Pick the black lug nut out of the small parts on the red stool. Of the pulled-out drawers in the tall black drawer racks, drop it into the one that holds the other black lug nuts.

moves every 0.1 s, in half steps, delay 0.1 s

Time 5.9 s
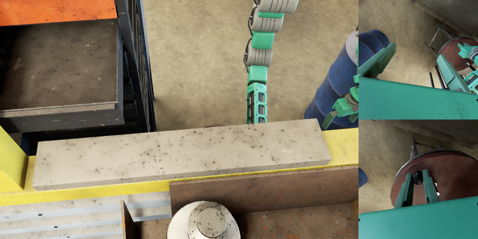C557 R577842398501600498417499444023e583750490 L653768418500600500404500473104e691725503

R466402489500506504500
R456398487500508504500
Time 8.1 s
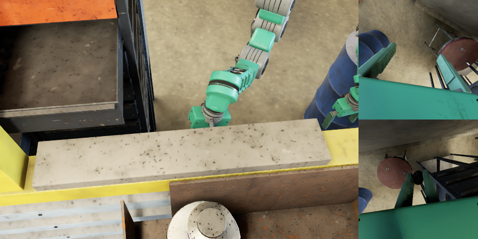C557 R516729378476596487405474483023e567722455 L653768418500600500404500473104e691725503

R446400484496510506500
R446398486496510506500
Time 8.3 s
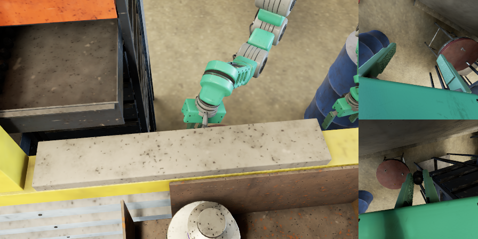C557 R510719377474596486405472487023e564715451 L653768418500600500404500473104e691725503

R448396486494508506500
R448398488494508504500
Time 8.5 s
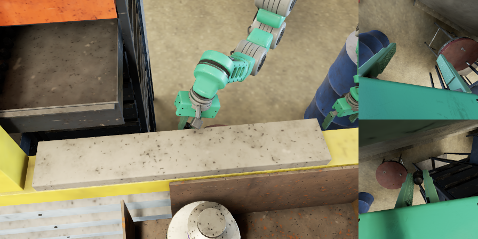C557 R505708375472595486405470491023e561707447 L653768418500600500404500473104e691725503

R448398490494508504500
R448396492494508504500
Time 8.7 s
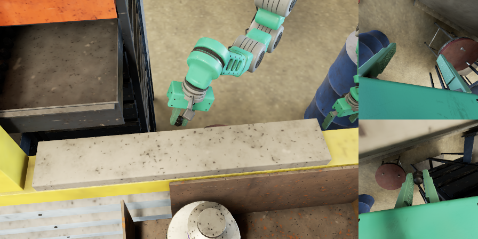C557 R499698374470594485405469494023e557699444 L653768418500600500404500473104e691725503

R450398495496508504500
R448396494496508504500
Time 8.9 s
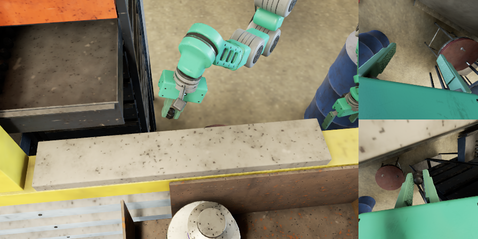C557 R494687374468594484405468497023e554690442 L653768418500600500404500473104e691725503

R448394494496506504500
R448398496496506504500
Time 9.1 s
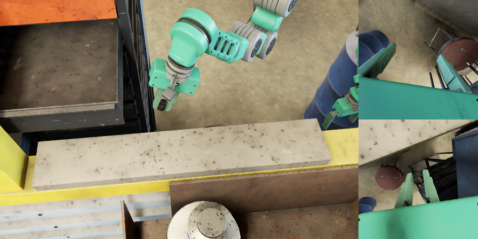C557 R489676373467593485406467501023e551681440 L653768418500600500404500473104e691725503

R450400501494506504500
R452408501496506504500
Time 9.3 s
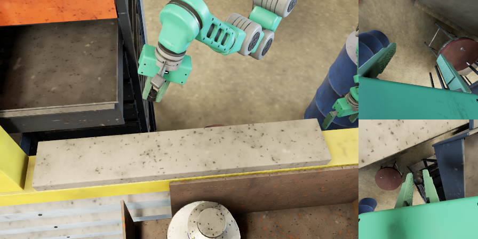C557 R483665373466593484406466503023e547671438 L653767418500600500404500473104e691725503

R462426501496504502500e478430493 Le500502500
R474448499
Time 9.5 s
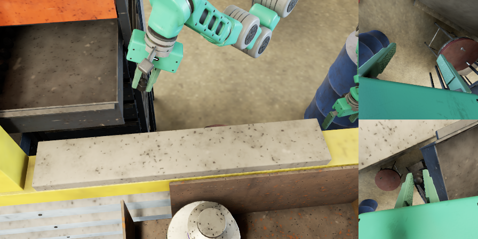C557 R478656373465592484406465506023e544663436 L653768418500600500404500473104e691725503

R486474500498502502500
hold
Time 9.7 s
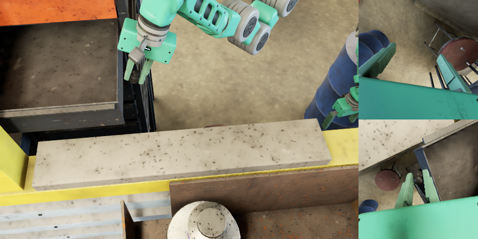C557 R475650374464592483407465507023e542657436 L653767418500600500404500473104e691725503

hold
hold
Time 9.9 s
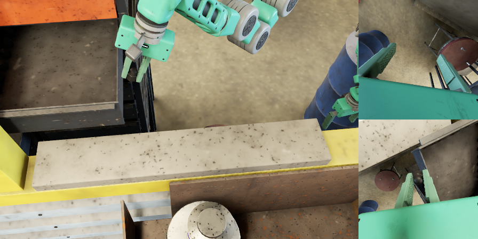C557 R474649373464592483407464507023e542656436 L653768418500600500404500473104e691725503

R482496503500500498500
R460492507500502496500
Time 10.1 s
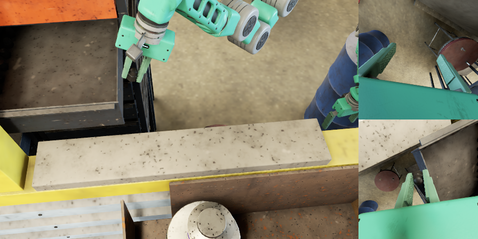C557 R474649373464592483407464507023e542656436 L653768418500600500404500473104e691725503

R430490514500504494500
R409492519502504492500
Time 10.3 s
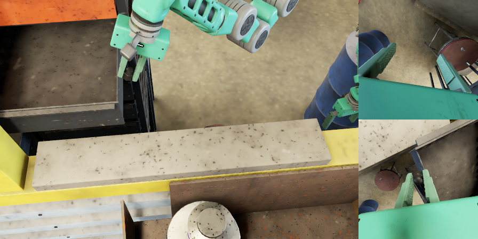C557 R471648374465592484406466508023e539654436 L653768418500600500404500473104e691725503

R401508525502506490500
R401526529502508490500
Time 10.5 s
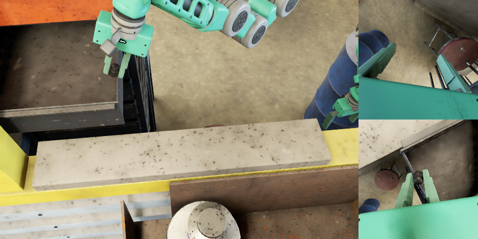C557 R462647376468594485405469509023e533650436 L653768418500600500404500473104e691725503

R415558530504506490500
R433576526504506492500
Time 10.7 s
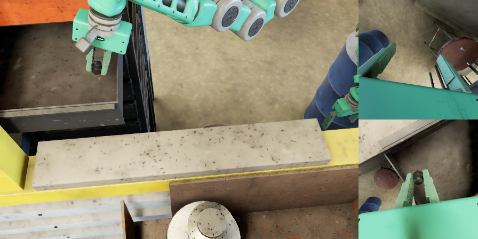C557 R451650379472595487404473511023e527647436 L653768418500600500404500473104e691725503

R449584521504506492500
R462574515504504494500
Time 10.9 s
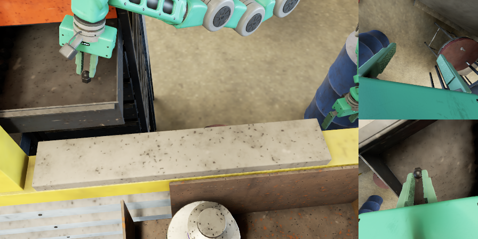C557 R444657382475596489404476513018e523649437 L653768418500600500404500473104e691725503

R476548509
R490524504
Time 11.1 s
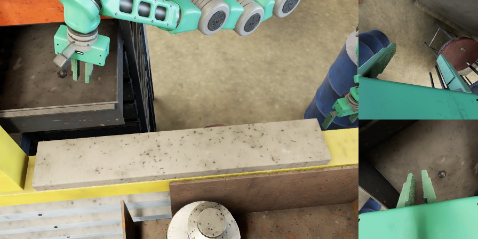C557 R440665384477597491403478514018e520652438 L653768418500600500404500473104e691725503

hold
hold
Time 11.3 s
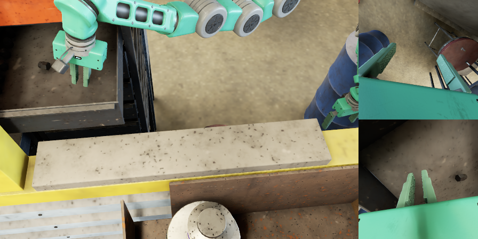C557 R439668385477597491403478514018e520655438 L653768418500600500404500473104e691725503

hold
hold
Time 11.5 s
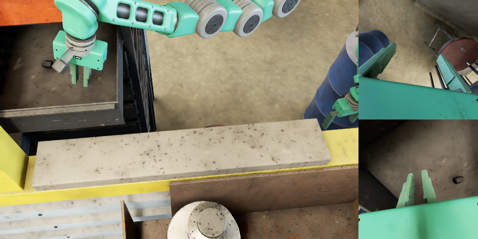C557 R439668385477597491403478514018e520655438 L653768418500600500404500473104e691725503

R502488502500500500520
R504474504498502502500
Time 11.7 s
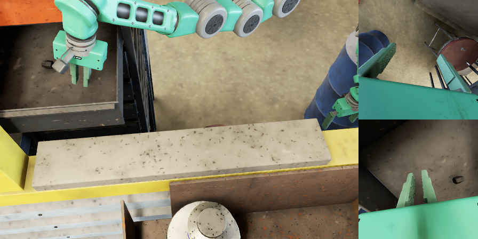C557 R439668385477597491403478514018e520655438 L653768418500600500404500473104e691725503

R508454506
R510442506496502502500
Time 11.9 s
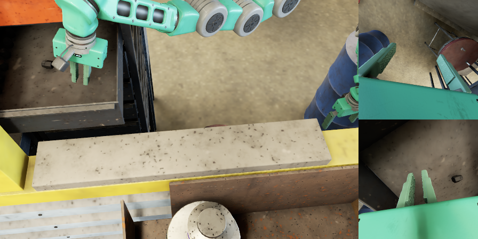C557 R439666385476597491404478514018e520653438 L653768418500600500404500473104e691725503

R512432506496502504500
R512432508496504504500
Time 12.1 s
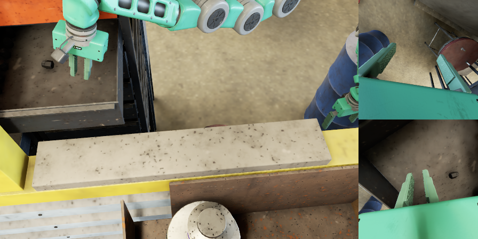C557 R441660386476596490404477515026e521649439 L653768418500600500404500473104e691725503

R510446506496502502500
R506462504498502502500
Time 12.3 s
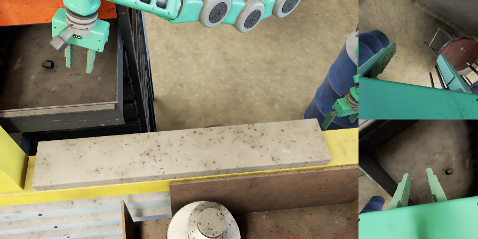C557 R442653386474596489404476517038e522645440 L653768418500600500404500473104e691725503

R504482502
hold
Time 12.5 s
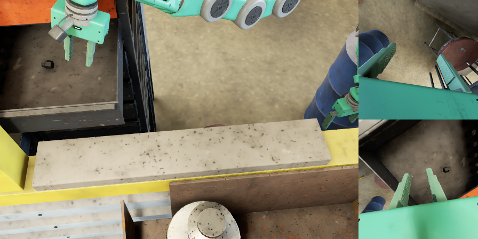C557 R442648387473596488405476518038e523642440 L653768418500600500404500473104e691725503

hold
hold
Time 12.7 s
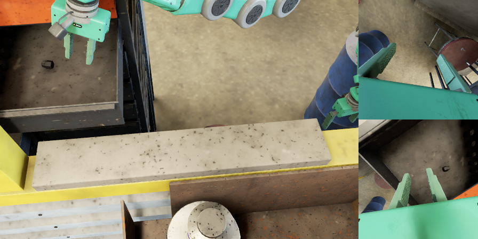C557 R443647387473596488405475518038e523641440 L653768418500600500404500473104e691725503

hold
hold
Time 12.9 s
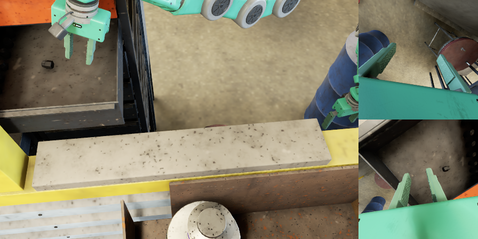C557 R443648387473596488405475518038e523641440 L653768418500600500404500473104e691725503

hold
hold
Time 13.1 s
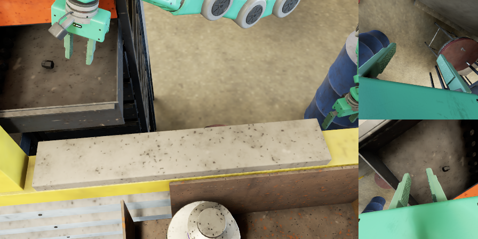C557 R443648387473596488405475518038e523641440 L653768418500600500404500473104e691725503

hold
hold
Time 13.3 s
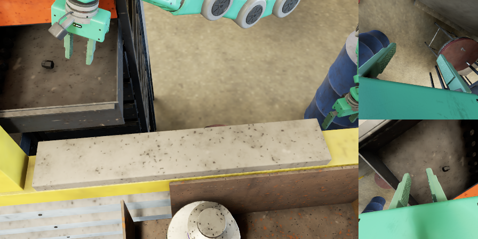C557 R443648387473596488405475518038e523641440 L653768418500600500404500473104e691725503

done
